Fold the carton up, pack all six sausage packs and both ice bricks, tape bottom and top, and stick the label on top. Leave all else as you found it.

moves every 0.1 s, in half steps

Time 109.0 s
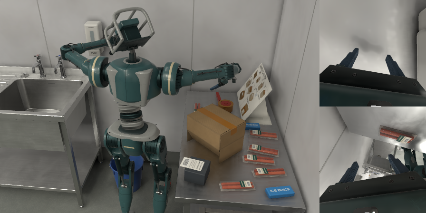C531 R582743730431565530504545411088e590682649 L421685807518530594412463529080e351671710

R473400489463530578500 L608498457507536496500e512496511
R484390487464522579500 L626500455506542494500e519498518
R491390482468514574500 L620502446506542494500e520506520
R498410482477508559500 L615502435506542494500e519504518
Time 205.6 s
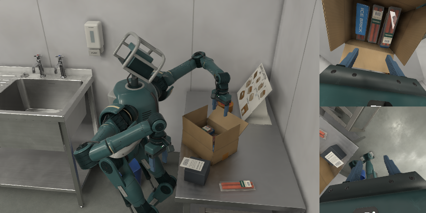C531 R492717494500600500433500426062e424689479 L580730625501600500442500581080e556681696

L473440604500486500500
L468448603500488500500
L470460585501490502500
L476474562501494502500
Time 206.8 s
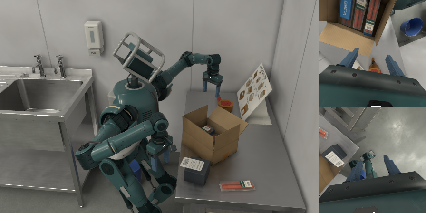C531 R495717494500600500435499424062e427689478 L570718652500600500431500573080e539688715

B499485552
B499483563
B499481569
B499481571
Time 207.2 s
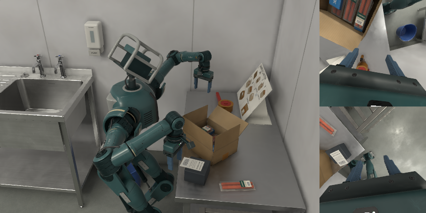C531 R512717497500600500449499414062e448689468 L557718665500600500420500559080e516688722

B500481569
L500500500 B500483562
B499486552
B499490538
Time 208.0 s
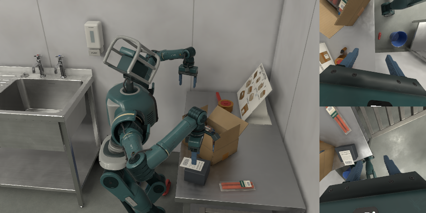C531 R532717504500600499470499405062e476689462 L538717679500600500408500540080e485689725

hold
hold
R517516511500498500521
R536532522500496500500
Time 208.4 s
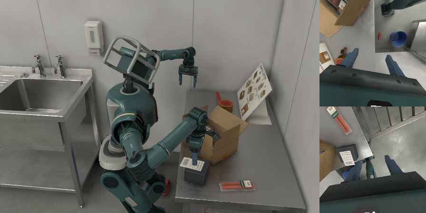C531 R534719506500600499471500404073e477689463 L538717679500600500408500540080e485688725

R560552532500492500500
R575564541500490500500
R580570545500490500500
R581572547502492499500
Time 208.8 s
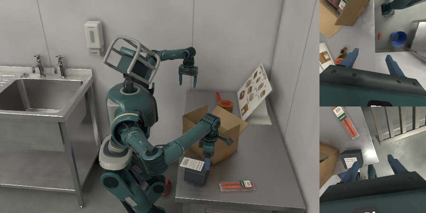C531 R549733514499600499477499403083e490686467 L538718679500600500408500540080e485688725

R581572547501490497500e573496538
R581574547501490497500
R583572548502490499500
R583572548502490499500
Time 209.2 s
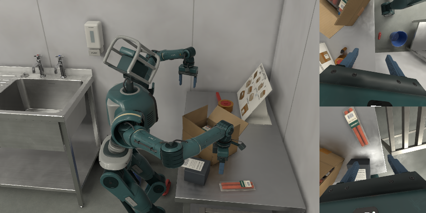C531 R567749524499600500485500401083e506687476 L538717679500600500408500540080e485688725

R583572548501490497500
R579570546501492497500
R565556536
R548540526499498498500
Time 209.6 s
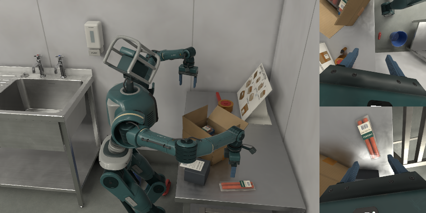C531 R581762533500600500489500401083e520693489 L539718679500600500408500540080e485688725

R526520514
hold
R500500500502500499500
R500500500
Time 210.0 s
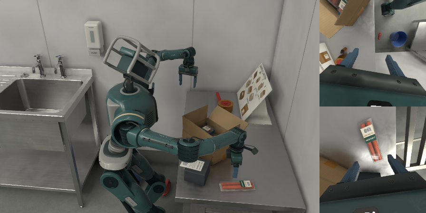C531 R583764534500600500490500401083e523695492 L538717679500600500408500540080e485688725

hold
R500502500
R503512498500496500500
R507526496500490500500
R512542492500484500500
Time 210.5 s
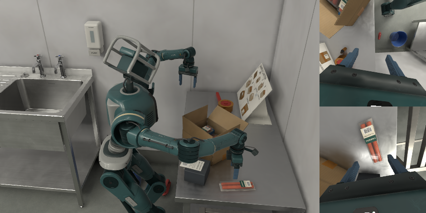C531 R584767534500600500493500400083e523696492 L538717679500600500408500540080e485688725

R512556489500482500500
R509562492500488500500
R505562497
R503554498
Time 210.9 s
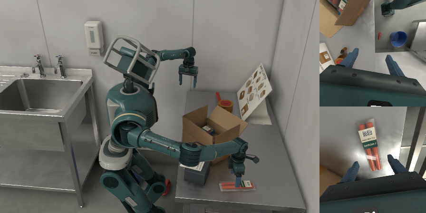C531 R586779532500600501502501400083e525703494 L538717679500600500408500540080e485688725

R502544499e506516508
R500538500499500498500e506510508
R500536500
R500524500
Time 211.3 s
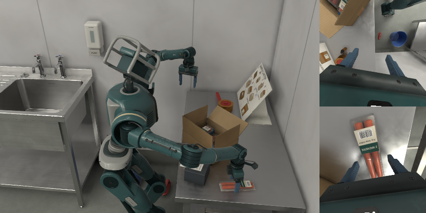C531 R586787532500600500502500400083e526706496 L538717679500600500408500540080e485688725

hold
hold
R500498500500500500460
R500500500500500500460
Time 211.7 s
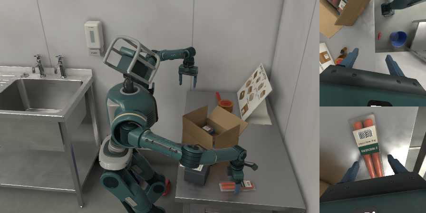C531 R586789532500600500502500400080e526706496 L538718679500600500408500540080e485688725

R500500500500500500462
hold
hold
hold
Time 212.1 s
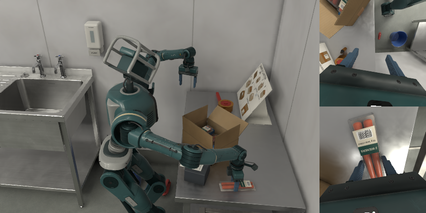C531 R586789532500600500502500400051e526706496 L538718679500600500408500540080e485688725

hold
hold
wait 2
R500472500
R500442500
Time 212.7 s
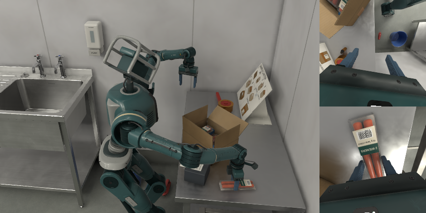C531 R586785532500600500502500400050e526706496 L539718679500600500408500540080e485688725

R499406506500498500500
R495384511498496501500
R494370521496488501500
R492372527494482499500
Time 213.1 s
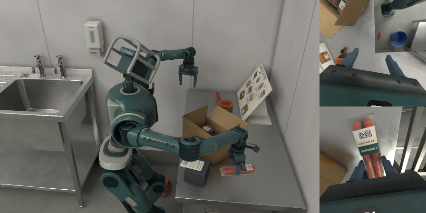C531 R585761535501600498508498400050e524695494 L538717679500600500408500540080e485688725

R491376537493478497500
R488380544492476498500
R485390560492476498500e507438539
R480406575492478498500
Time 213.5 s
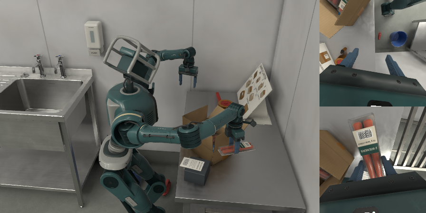C531 R583736546503600493524492403050e524682499 L538718679500600500408500540080e485688725

R476438598492478498500
R473470614492476498500
R468494622493476497500
R468504625494478499500
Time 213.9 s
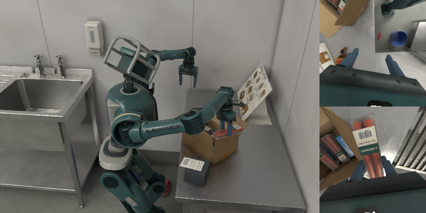C531 R578730567506599488539487409050e529676513 L539718679500600500408500540080e485688725

R469508624494478499500
R469510624493478497500
R469510624493482497500
R469508616496486498500
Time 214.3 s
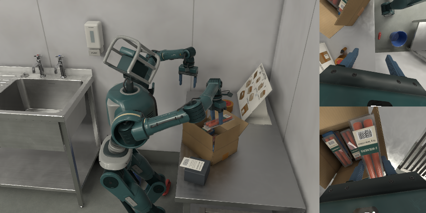C531 R570732597510598484553481417050e533676535 L538717679500600500408500540080e485688725

R481504573
R493500526500496500500
hold
hold
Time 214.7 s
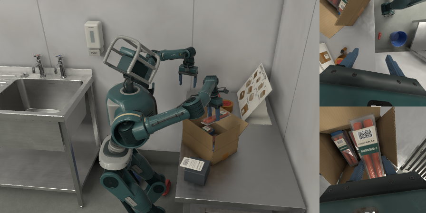C531 R568733603510598484555481419050e533676543 L538717679500600500408500540080e485688725

R502500499
hold
hold
R502500499
hold
R502500499
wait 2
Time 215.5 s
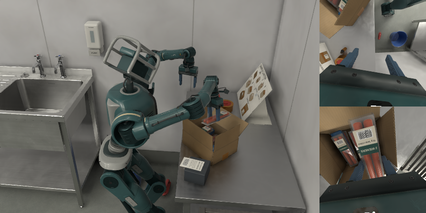C531 R569733603510598484555481419050e533676543 L538718679500600500408500540080e485688725

R503520498
R506546494502500499500
R508574490
R510590486e512538489
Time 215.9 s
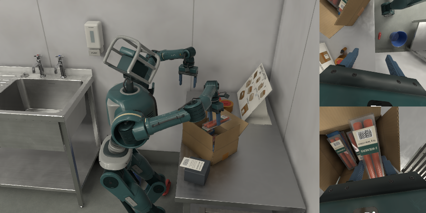C531 R570742601511598484555481419050e534680541 L538718679500600500408500540080e485688725

R512600485e512542492
R512602485
R514600481
R514594478501498497500
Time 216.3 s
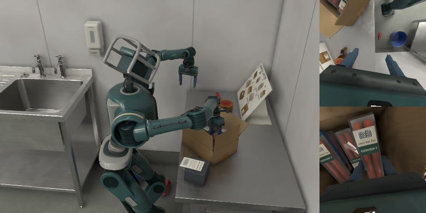C531 R572763598510598484555481419050e537691540 L538718679500600500408500540080e485688725

R512568485
R504540492500500500510
R502516499500500500509
hold
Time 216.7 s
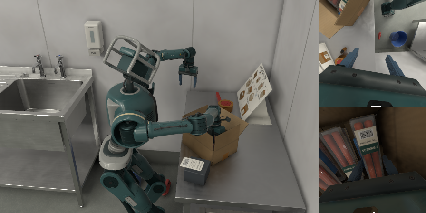C531 R574774596511598485556481419060e537696539 L538718679500600500408500540080e485688725

R500500500
hold
hold
R498472504 L507500493502480499524
R494442509 L515500483503456498500
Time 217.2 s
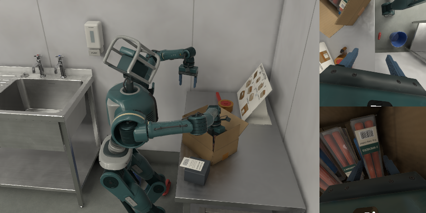C531 R574772596511598485556481419059e537695539 L539718678500600500406500535086e486688725

R494416509 L524500472503430498500
R494402509 L529502464505410497500
R497394509 L532504457505402497500e538462475
R497394509 L531506453504400495500
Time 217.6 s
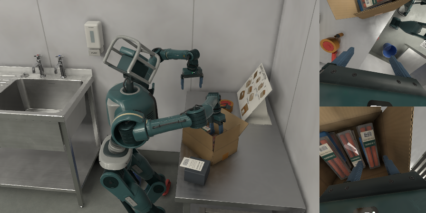C531 R573755598512598485556481419059e536685539 L544718672501600503401501484104e493682721

R495394511 L531508448503400493500
R497400507501506502461 L527512446501400494500
R509434496509532511500 L526512445499400496500e537468466
R525470483519560518500 L526514442499400496500e537464461
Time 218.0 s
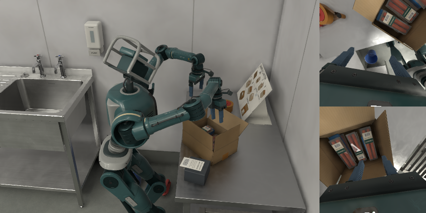C531 R573732599508599487548485414048e533677540 L551720660501600504446504416104e502675714

R534492475523576523500 L526516437499400496500
R534494472524578525500 L521518433497400495500
R532494472522576529500 L515520432497400495500
R529494468520576530500 L512520435496404498500e532474455
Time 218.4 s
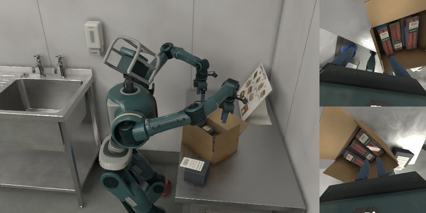C531 R580730594486599505495505400020e535682538 L555724646501600502516502401104e510669705

R530496466519576533500 L508518444496420501500
R532496462519574536500 L506512458497442499500
R530498458518572538500 L502506477498470501500
R530500458515570538500 L500502493500490500500
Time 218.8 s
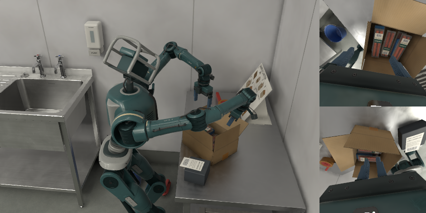C531 R587729586471591531441508420020e536688534 L557727637500600500557500418104e515666698

R523500463512556533500
R516500473509540525500
R509500484506520513500
R504500495502506503500
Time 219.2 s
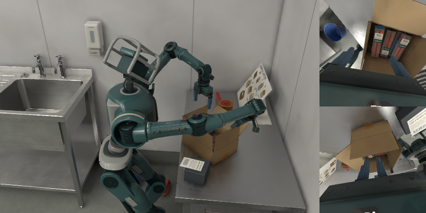C531 R590729580467582547418500442020e537692533 L556727637500600501558500418104e515666698

hold
hold
hold
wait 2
R498500501
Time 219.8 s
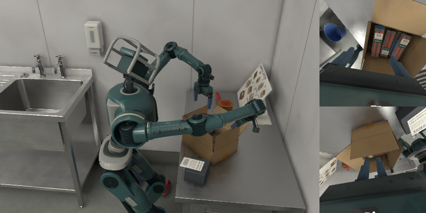C531 R591729580467582547418500443020e537692533 L556727637500600500557500418104e515666698

hold
hold
hold
R497516502 L501516502
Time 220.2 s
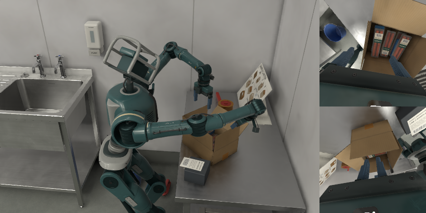C531 R590729580467582547418500443020e537692532 L557727637500600500557500418104e514666698

R495536503500502500500 L499534503
R492558503 L501554504498502501500
R491572504498502501500 L499568506
R493578504498504501500 L498574504500502500500
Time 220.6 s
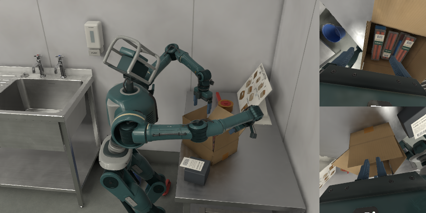C531 R589740580468582547417500444020e537697526 L557737637500600500557500418104e516670699

R494574509 L501568497500502500500e517520496
R479544530 L511542483500502500500e521508481
R461516557e498498487 L523514466e527498468
R458514564e499496491 L528504455e532498457
